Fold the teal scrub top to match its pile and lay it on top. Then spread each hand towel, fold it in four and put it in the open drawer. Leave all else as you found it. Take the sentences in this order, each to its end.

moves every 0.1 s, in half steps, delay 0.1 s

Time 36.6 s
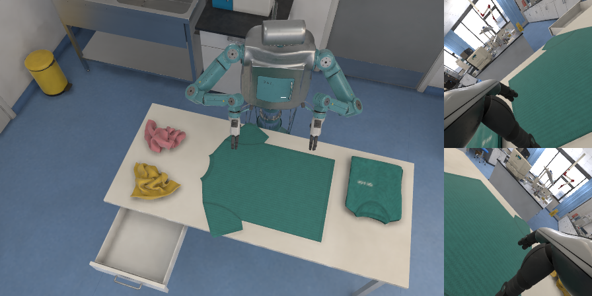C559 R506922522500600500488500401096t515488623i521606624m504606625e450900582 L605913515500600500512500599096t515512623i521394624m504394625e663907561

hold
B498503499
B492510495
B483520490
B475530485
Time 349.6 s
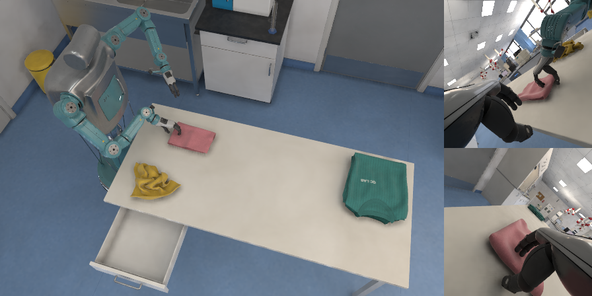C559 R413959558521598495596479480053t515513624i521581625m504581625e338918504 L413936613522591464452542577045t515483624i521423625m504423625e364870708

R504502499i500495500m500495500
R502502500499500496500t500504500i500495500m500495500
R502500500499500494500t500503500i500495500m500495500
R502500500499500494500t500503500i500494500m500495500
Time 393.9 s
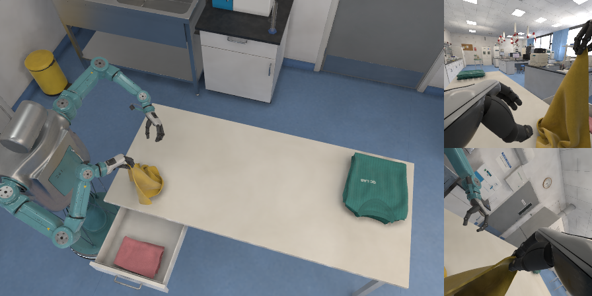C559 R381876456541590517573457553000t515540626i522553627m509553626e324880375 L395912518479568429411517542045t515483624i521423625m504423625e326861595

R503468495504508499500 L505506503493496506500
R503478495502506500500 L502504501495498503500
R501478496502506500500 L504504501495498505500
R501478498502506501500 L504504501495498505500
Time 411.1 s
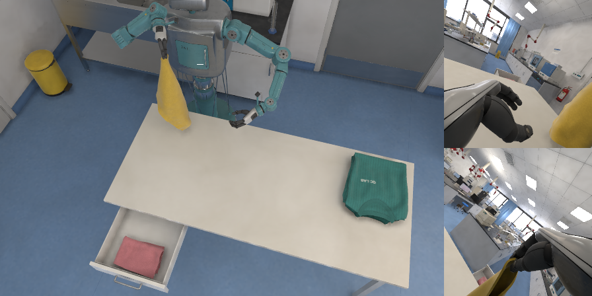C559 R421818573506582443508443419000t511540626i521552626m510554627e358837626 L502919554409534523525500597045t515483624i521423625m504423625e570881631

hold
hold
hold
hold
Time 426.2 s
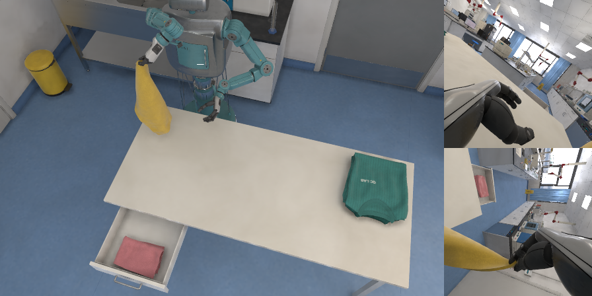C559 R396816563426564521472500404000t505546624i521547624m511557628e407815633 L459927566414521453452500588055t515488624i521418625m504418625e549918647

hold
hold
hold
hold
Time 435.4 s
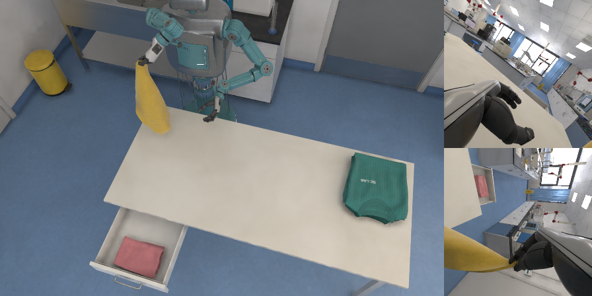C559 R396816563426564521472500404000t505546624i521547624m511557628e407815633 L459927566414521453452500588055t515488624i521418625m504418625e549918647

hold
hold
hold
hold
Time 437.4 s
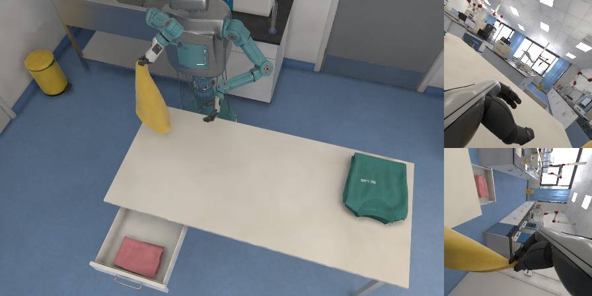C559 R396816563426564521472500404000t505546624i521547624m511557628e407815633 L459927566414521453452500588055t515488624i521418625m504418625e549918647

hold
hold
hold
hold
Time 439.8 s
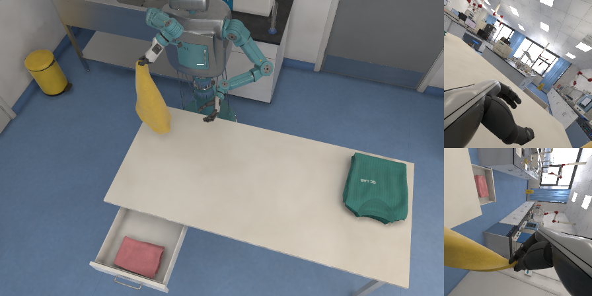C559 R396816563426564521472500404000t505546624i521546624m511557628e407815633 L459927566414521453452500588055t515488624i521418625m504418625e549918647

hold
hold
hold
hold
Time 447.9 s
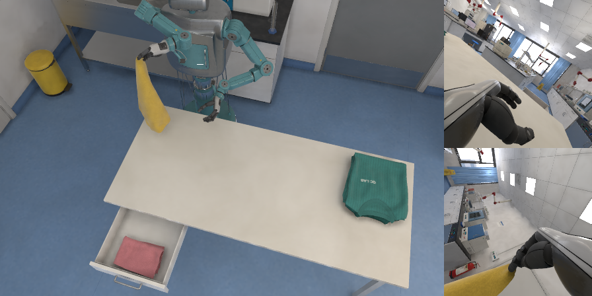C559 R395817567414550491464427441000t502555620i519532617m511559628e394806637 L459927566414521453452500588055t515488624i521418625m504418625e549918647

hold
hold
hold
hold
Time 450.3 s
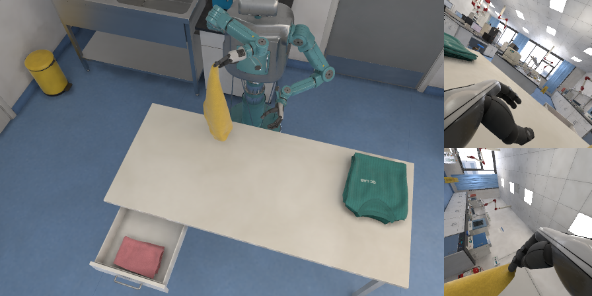C559 R487817554414550491464427441000t502555620i519532617m511559628e483806625 L550927553414521453452500588055t515488624i521418625m504418625e638918635

hold
hold
hold
hold
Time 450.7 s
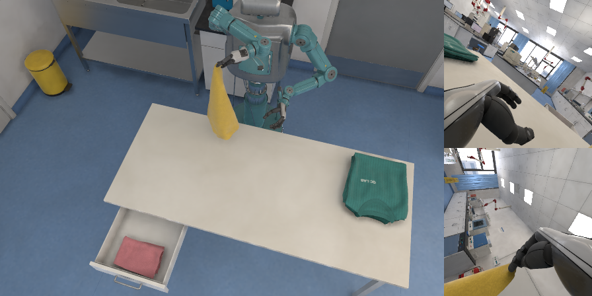C559 R488817554414550491464428441000t502555620i519532617m511559628e487806624 L552927553414521453452500588055t515488624i521418625m504418625e642918634

hold
hold
hold
hold
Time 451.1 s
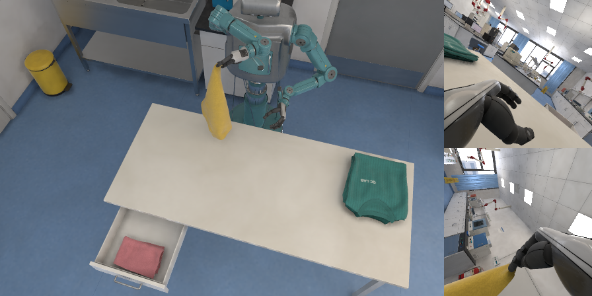C559 R488817554414550491464427441000t502555620i519532617m511559628e487806624 L552927553414521453452500588055t515488624i521418625m504418625e642918634

hold
hold
hold
hold
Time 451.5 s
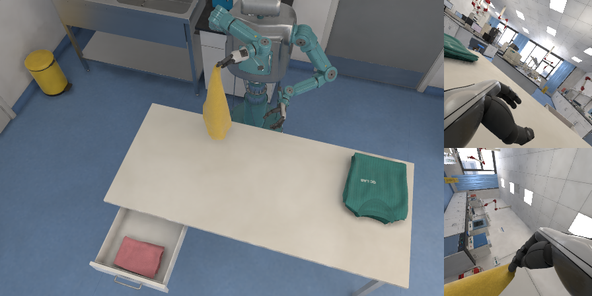C559 R488817554414550491464427441000t502555620i519532617m511559628e487806624 L552927553414521453452500588055t515488624i521418625m504418625e642918634

hold
hold
hold
hold
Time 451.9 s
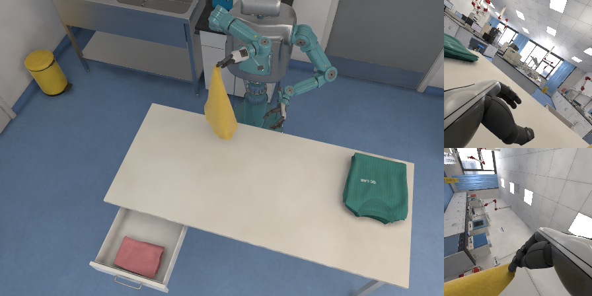C559 R488817554414550491464427441000t502555620i519532617m511559628e487806624 L552927553414521453452500588055t515488624i521418625m504418625e642918634

hold
hold
hold
hold
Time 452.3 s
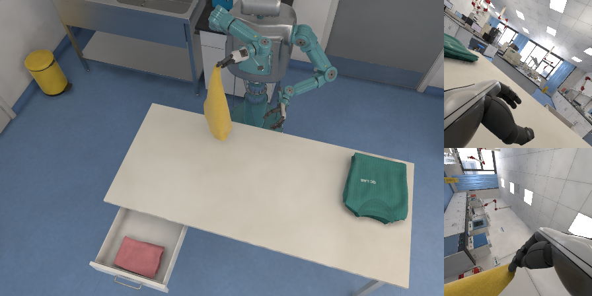C559 R488817554414550491464427441000t502555620i519532617m511559628e487806624 L552927553414521453452500588055t515488624i521418625m504418625e642918634

hold
hold
hold
hold
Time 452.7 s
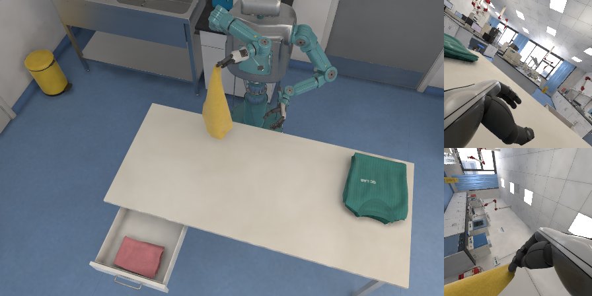C559 R488817554414550491464427441000t502555620i519532617m511559628e487806624 L552927553414521453452500588055t515488624i521418625m504418625e642918634

hold
hold
hold
hold
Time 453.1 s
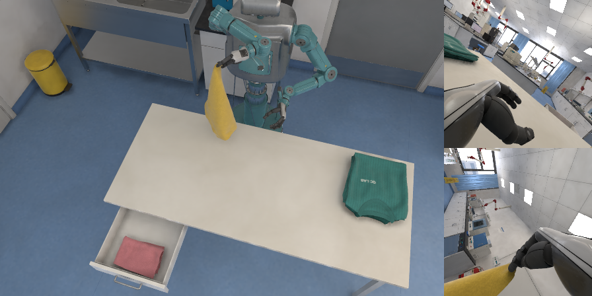C559 R488817554414550491464427441000t502555620i519532617m511559628e487806624 L552927553414521453452500588055t515488624i521418625m504418625e642918634

hold
hold
hold
hold
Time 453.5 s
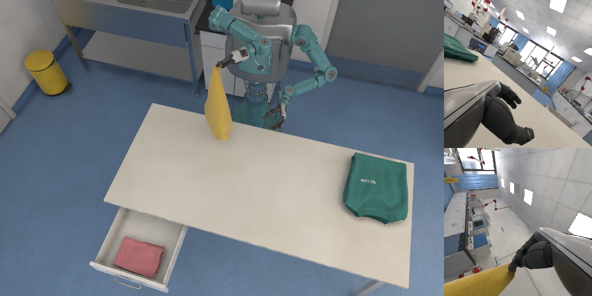C559 R488817554414550491464427441000t502555620i519532617m511559628e487806624 L552927553414521453452500588055t515488624i521418625m504418625e642918634

hold
hold
hold
hold
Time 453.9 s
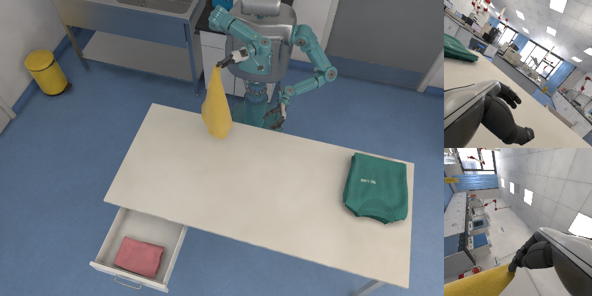C559 R488817554414550491464427441000t502555620i519532617m511559628e487806624 L552927553414521453452500588055t515488624i521418625m504418625e642918634

hold
hold
hold
hold
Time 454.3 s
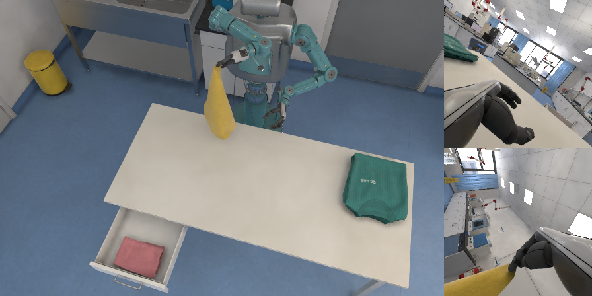C559 R488817554414550491464427441000t502555620i519532617m511559628e487806624 L552927553414521453452500588055t515488624i521418625m504418625e642918634

hold
hold
hold
hold
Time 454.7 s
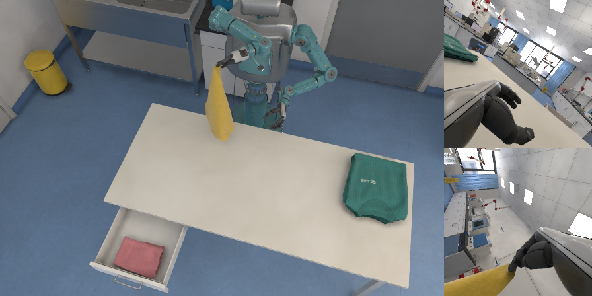C559 R488817554414550491464427441000t502555620i519532617m511559628e487806624 L552927553414521453452500588055t515488624i521418625m504418625e642918634

hold
hold
hold
hold
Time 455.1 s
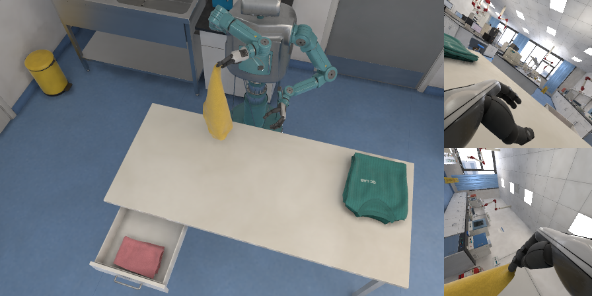C559 R488817554414550491464427441000t502555620i519532617m511559628e487806624 L552927553414521453452500588055t515488624i521418625m504418625e642918634

hold
hold
hold
hold
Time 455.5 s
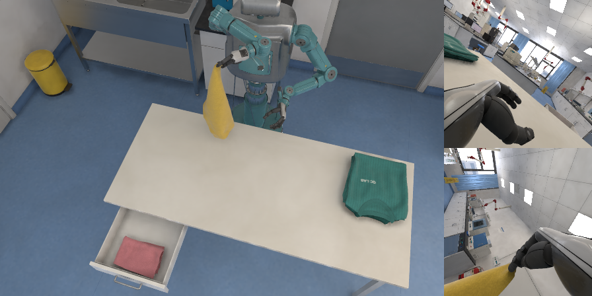C559 R488817554414550491464427441000t502555620i519532617m511559628e487806624 L552927553414521453452500588055t515488624i521418625m504418625e642918634

hold
R504504518e504484518 L502500501499502496500t500497500i500502500m500502500
R506506536e507470531 L505500503496502493500i500501500m500501500
R508508543e508468535 L505498505496504491500t501490500i500506500m500503500
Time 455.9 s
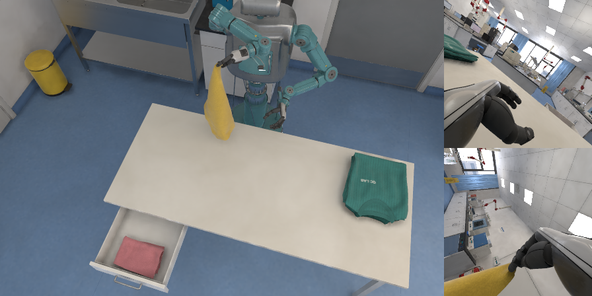C559 R489817556414550491464427441000t502555620i519532617m511559628e487805625 L552927553414522453452501588053t515487624i521419625m504419625e643917634

R508510543e510472533 L506498507495504489500t500498500i500502500
R507512539e509476531 L505500505495504487500t500495500i500504500m500503500
R507512537e509478529 L507500504494504485500t500502500i500501500
R506512536e508482525 L510500506493506485500
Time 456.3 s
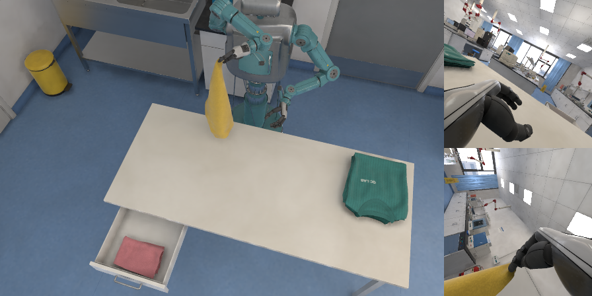C559 R490820566414549491465427441000t502555620i519532617m511559628e489797634 L554927554416529455456510589043t515481624i521423625m504422625e646914633

R506514534e509484522 L510498508492506483500
R505516530e509488521 L508500508492506481500
R504516526e508490517 L508500508494508481500
R503516522e507494511 L510500508493508479500
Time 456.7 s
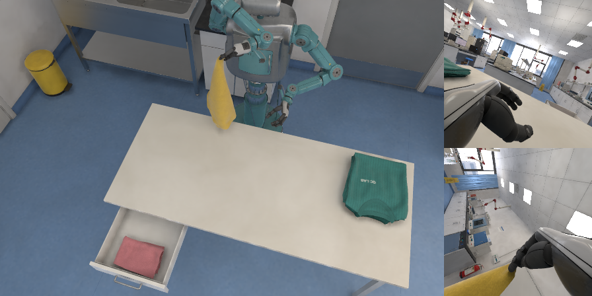C559 R491823572414550491464427441000t502556620i519532617m511559628e491795638 L556927556418537457462520590045t515483624i521423625m504423625e650910631

R502516518500502498500e506496509 L510498508491508479500
R501518512e505498503 L510498510491508478500
R500518508e504500499 L510500510491508478500
R497518505e501502498 L512500509491508478500
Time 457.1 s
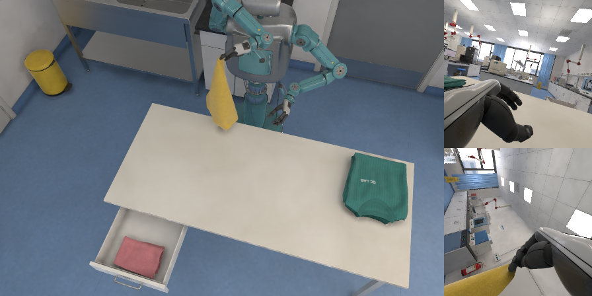C559 R492827575414550492463427442000t502556620i519532617m511559628e492794639 L558928558422548459471531591045t515483624i521423625m504423625e654905629

R492522502 L511500512490508476500
R486522501 L511498512490510476500
R478524503 L510500510490510476500
R472526504 L512500509490508476500
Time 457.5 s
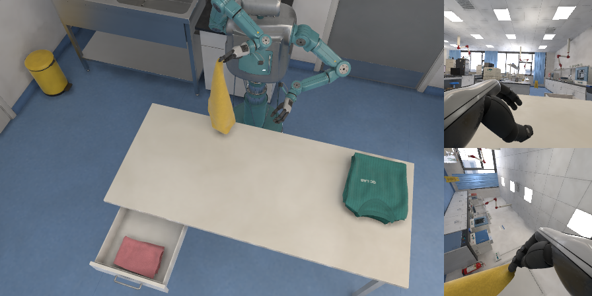C559 R489832576414550492463427442000t502556620i519531617m511559628e490794638 L561928561429558460484542589045t515483624i521423625m504423625e658899627

R470526505 L513500511488508476500
R466528506 L511500512490510476500
R462528505 L511500512490510476500
R460530505 L511500512490508476500
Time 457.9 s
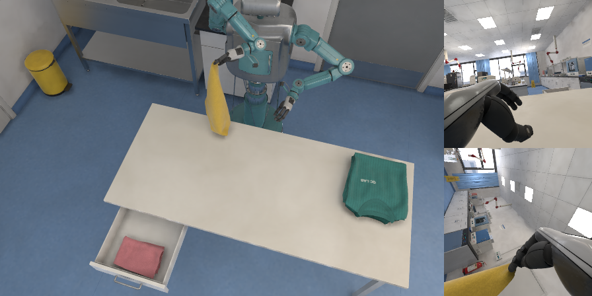C559 R482838577414550491463427442000t502556620i519531617m511559628e485795637 L564928563438567459498550586045t515483624i521423625m504423625e661894626

R458532506e464508488 L509500512490508476500
R456532506 L510500510491508478500
R454532506 L510500510491508478500
R456532506 L509500510491508478500
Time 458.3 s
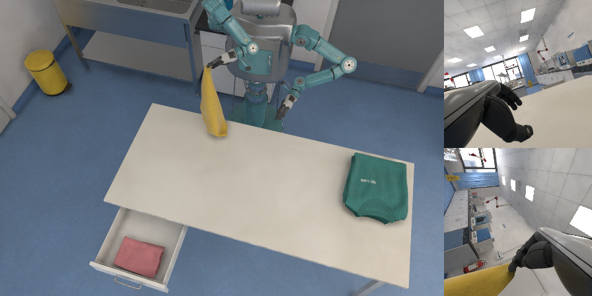C559 R472844578414550491463427442000t502556620i519531617m511559628e477796635 L566928565447574458512556582045t515483624i521423625m504423625e663889625

R458532506 L509500510491508478500
R458532506 L509500510491508479500
R460532505 L509500510492508481500
R462532505 L508500508492506481500
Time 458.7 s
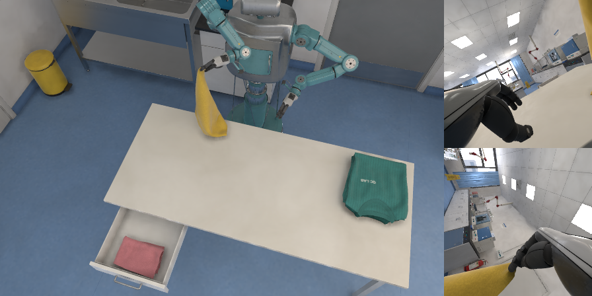C559 R465850579414550492463428442000t502556620i519531617m511559628e473798634 L568929567455578456524558578045t515483624i521423625m504423625e664887624

R464532502497500497500 L508502508494506481500
R461532501497498497500 L508502508494506483500
R459532501497498497500 L508500508494506485500
R461534501497498497500e476510495 L506500507495504487500
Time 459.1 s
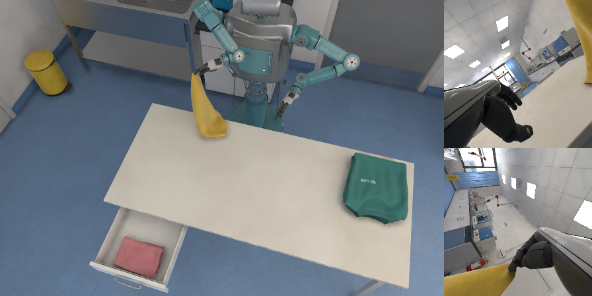C559 R455858579415552490462427443000t502556620i519531617m511559628e466801632 L571929569464581453536558573045t515483624i521423625m504423625e665883624

R461534499497498495500e476510495 L505500505495504489500
R460534497497498497500 L505502505495504489500
R461532499497498497500 L503500503496504491500
R475522500 L500500502
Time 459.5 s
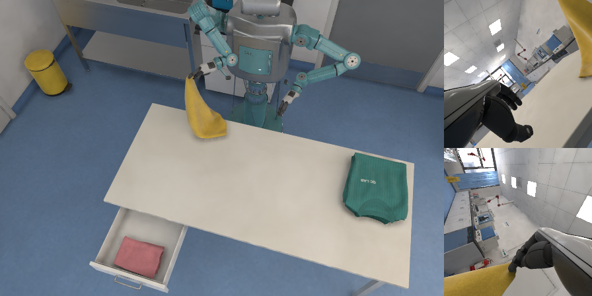C559 R447865579417554488461427444000t502556619i519531617m511559628e460803631 L572929570470582451543557570045t515483624i521423625m504423625e666882624

hold
hold
hold
hold
